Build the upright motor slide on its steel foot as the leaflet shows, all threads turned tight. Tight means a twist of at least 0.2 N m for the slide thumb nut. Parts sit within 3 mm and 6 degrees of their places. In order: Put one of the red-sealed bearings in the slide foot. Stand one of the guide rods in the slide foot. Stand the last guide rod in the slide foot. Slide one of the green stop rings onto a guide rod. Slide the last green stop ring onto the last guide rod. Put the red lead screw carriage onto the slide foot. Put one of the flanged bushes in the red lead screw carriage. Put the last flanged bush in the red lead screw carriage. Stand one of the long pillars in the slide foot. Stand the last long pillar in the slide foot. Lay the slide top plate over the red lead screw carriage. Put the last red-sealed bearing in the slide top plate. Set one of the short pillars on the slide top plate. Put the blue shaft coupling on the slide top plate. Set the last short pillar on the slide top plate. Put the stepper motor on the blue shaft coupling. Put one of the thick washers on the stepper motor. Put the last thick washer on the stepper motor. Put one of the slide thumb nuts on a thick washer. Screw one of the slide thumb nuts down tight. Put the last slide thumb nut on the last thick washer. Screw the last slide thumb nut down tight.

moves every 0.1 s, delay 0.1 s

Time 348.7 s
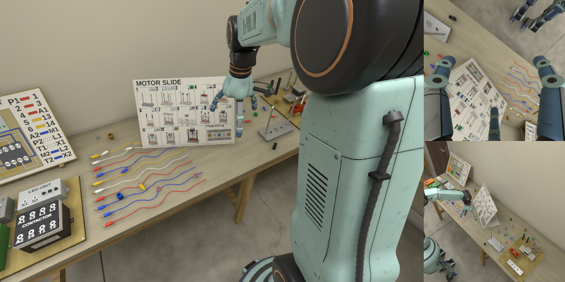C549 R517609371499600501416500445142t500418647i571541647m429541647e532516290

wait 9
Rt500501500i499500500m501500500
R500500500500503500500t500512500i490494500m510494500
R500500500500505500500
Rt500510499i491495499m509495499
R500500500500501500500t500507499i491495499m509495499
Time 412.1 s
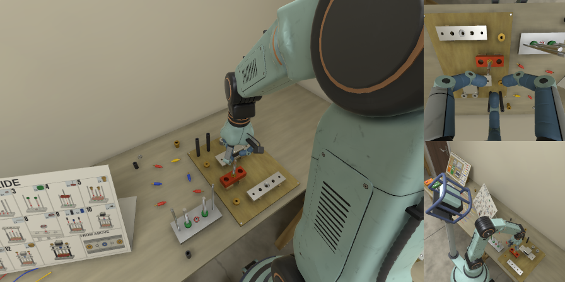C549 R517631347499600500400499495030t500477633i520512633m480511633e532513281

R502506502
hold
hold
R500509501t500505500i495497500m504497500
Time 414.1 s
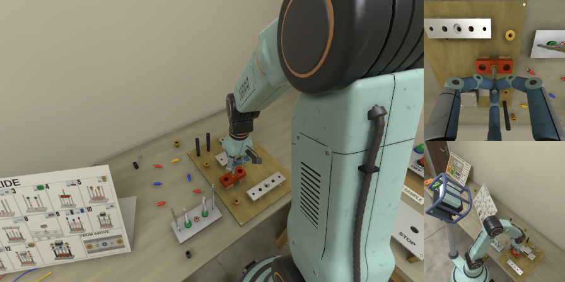C549 R518645349500600500400500494005t500489634i509506634m492505633e530518293

Rt500508494i491494492m509495492
Rt500515489i483490484m517491484
Rt500518485i478487477m521488478
R500497500t500517486i479487478
R500491500
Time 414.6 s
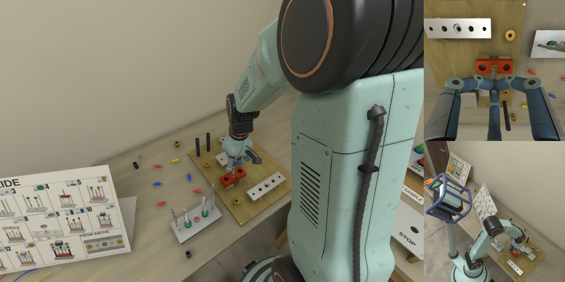C549 R518646349500600500400500494002t500491632i508505632m493505632e529518293

R499481500
R497470499
R491462496
R484459491
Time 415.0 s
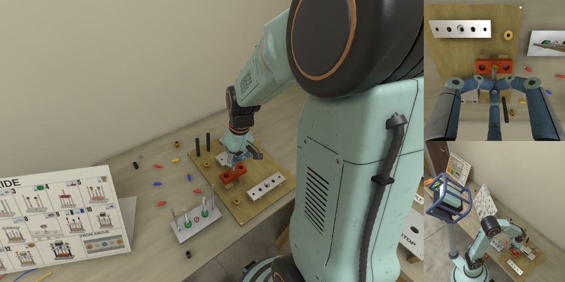C549 R517638349500600500400500494002t500491632i508505632m493505632e531515287

R475460487
R468466485
R466470482
R465471478
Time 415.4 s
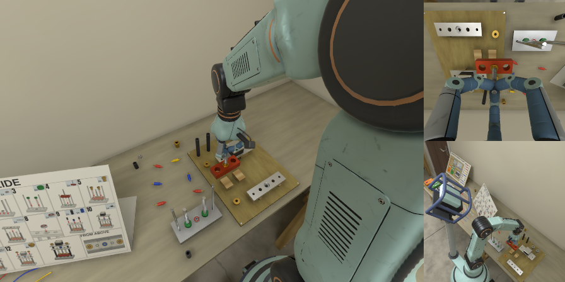C549 R507621344500600501400500494002t500491632i508505632m493505632e532512275

R469472474
R473472470
R477472466
R481473463
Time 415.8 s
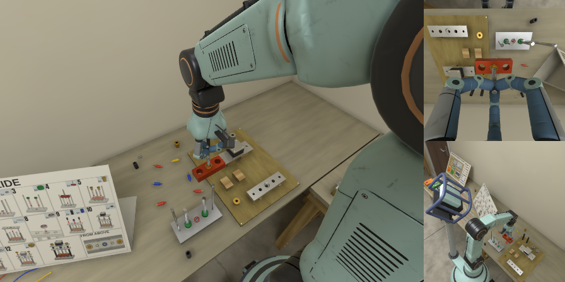C549 R494609332500600501400500494002t500491632i508505632m493505632e536510265

R484479462
R486491463
R489508470
R494525483
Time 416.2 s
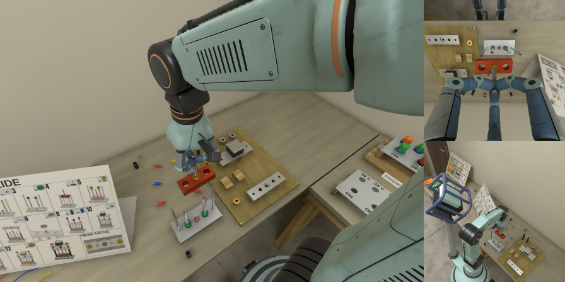C549 R486601316500600501400500494002t500491632i508505632m493505632e544509257

R497533493
R499530498500500500500
R500520500
R501508500
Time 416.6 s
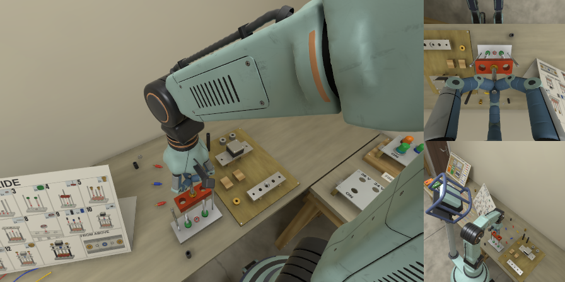C549 R485613311500600500400500494002t500491632i508505632m493505632e542509260

hold
R500500500
hold
R500499500
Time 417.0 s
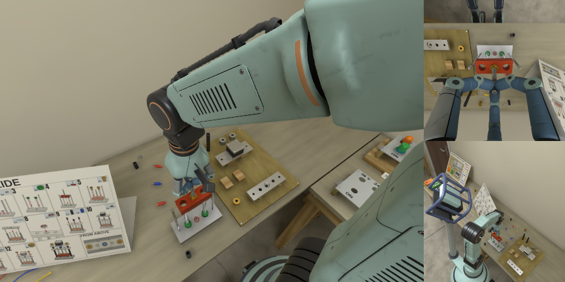C549 R485615311500600500400500494002t500491632i508505632m493505632e541509261

hold
hold
R501504498500500501500
R502509497
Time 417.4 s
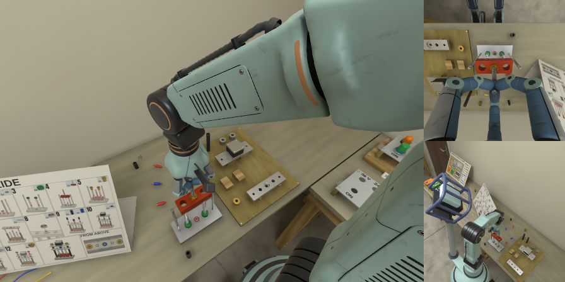C549 R485615311500600500400500494002t500491632i508505632m493505632e541509261

R501509498
R500506500
R500505500
R500505500
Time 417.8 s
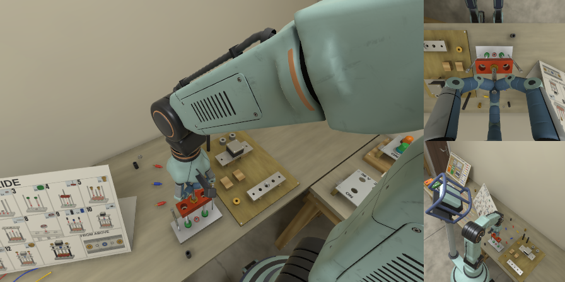C549 R485619310499600500400499494002t500491632i508505632m493505632e540509262

hold
hold
hold
R501508500
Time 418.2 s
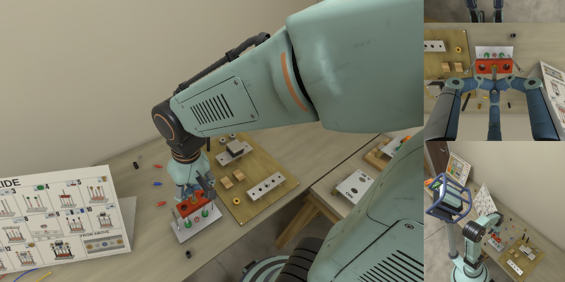C549 R485621310499600500400499494002t500491632i508505632m493505632e540509262

R501518500
R500524500
R500525500
R500526499
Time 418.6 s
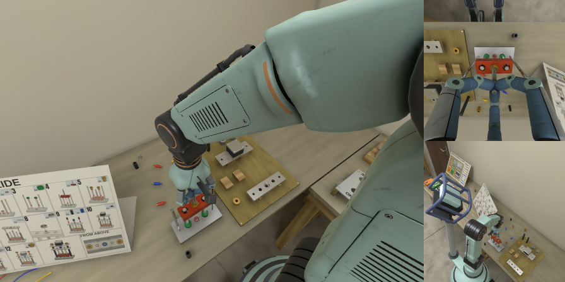C549 R485627310499600500400499494002t500491632i508505632m493505632e536510266

R500526499500500501500
R500523500
R500519500
R500511500
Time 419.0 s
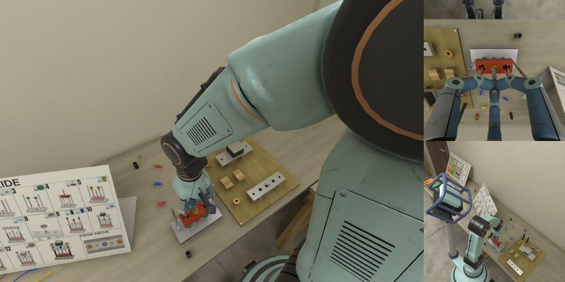C549 R485639310499600500400499494002t500491632i508505632m493505632e529511272

R500503500
hold
hold
R500503500500501500500
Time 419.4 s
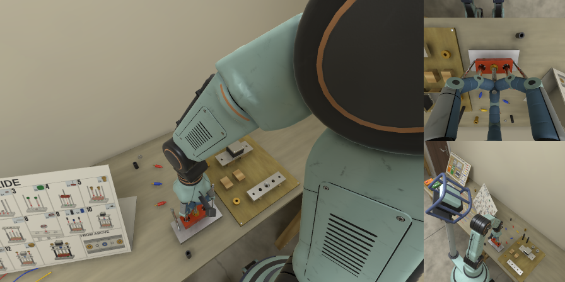C549 R485642310499600500400499494002t500491632i508505632m493505632e527512274

R501507500500502500500
R501508500
R500506500
hold
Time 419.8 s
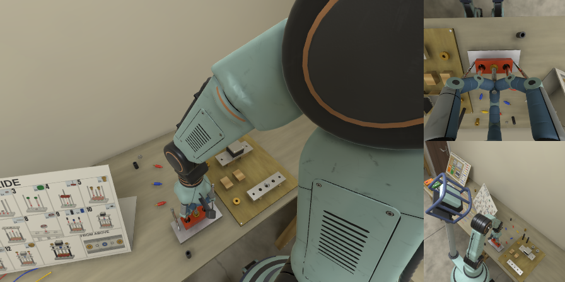C549 R485645310498600500400498496002t500491632i508505632m493505632e526513276

hold
hold
R500502500
R500504500t500516487m520486479
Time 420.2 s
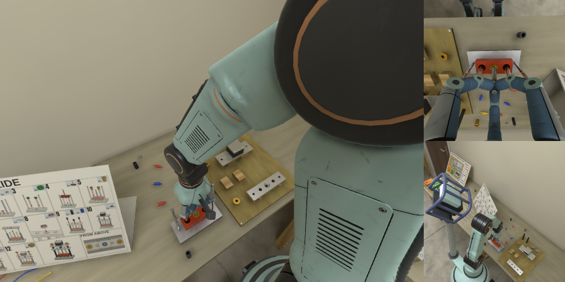C549 R485646310498600500400498496002t500491632i508505632m493505632e525513276

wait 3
R500501500t500509494i488493490m511492490
Rt500499500i499500500m501500500
Rt500498500i502501500m498501500
Rt500496500i504502500m496502500
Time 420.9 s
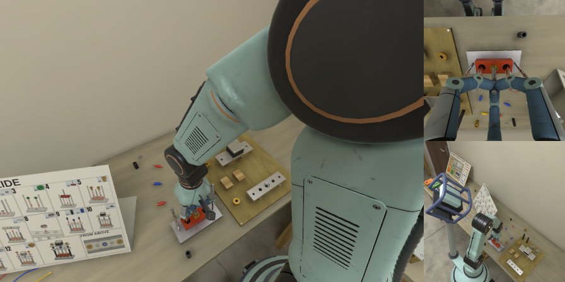C549 R485647311498600500400498496004t500490632i508505632m492505632e524513277

Rt500496500i504502500m496502500
hold
Ri502501500m498501500
hold
R500496500m499501500
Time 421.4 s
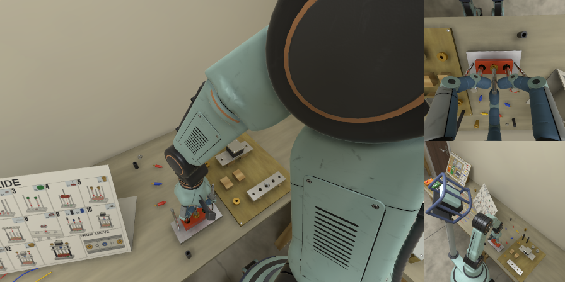C549 R485647310498600500400498496013t500485632i512507632m488507632e524513277

R500489500
R500484500
R500483500
R500488500
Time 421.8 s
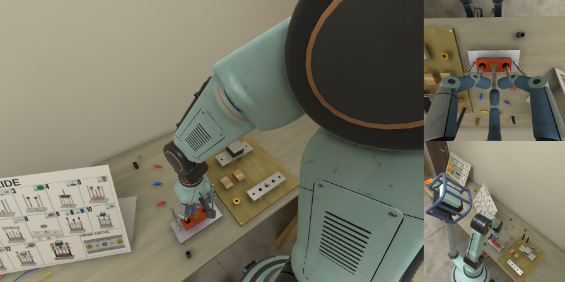C549 R485643310498600500400498496014t500485632i513508632m487508632e527512274

R500494500
hold
hold
hold
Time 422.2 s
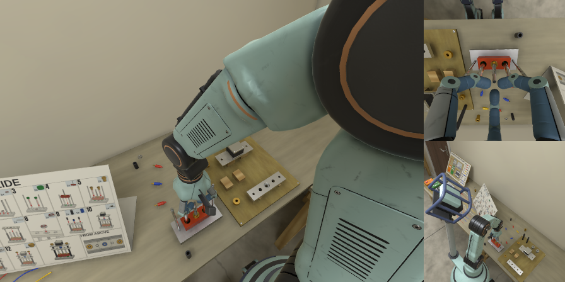C549 R485640310498600500400498496014t500485632i513508632m487508632e529511272

R498487504t500489500i510505500m490505500
R496477511
R492482527
R487495542
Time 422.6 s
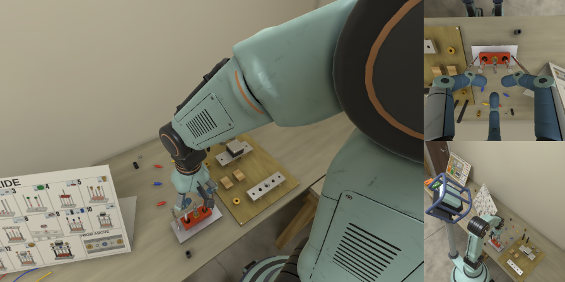C549 R484633314498600500400498496032t500476632i520511632m479512632e531511271

R485506549500500499500
R485512551500499499500
R485513550
R485513549
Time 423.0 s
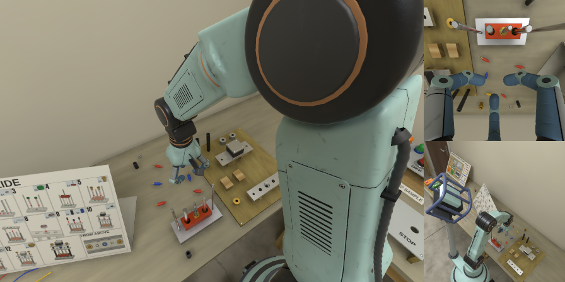C549 R478636335499600499400499495036t500474632i523513632m477513632e522516283

R484513550
R484514551501499500500
R484513550
R485513550
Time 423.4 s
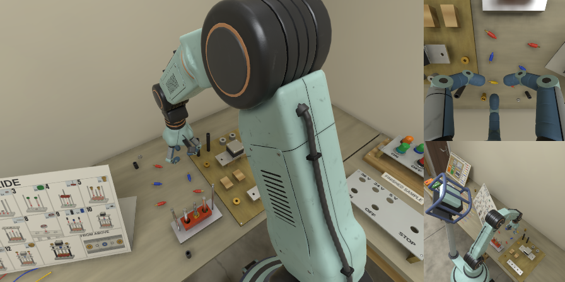C549 R471642357500600499400500494036t500474632i523513632m477513632e512526299

R485513551
R485514550501500500500
R484515549501499500500
R485517547
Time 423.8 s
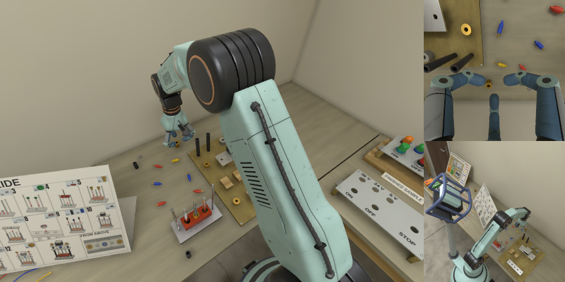C549 R464647379500600499400500493036t500474632i523513632m477513632e505540314

R487524540
R490531532
R493534520
R497532509
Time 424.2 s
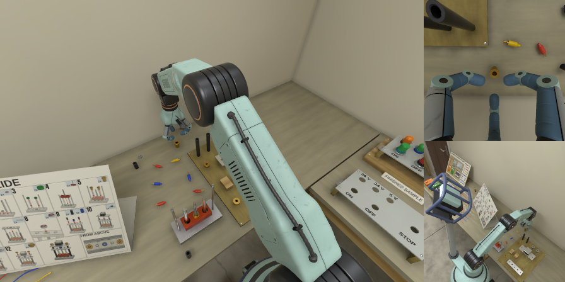C549 R459658395500600499400500493036t500474632i523513632m477513632e500559326

R499520503
hold
hold
hold
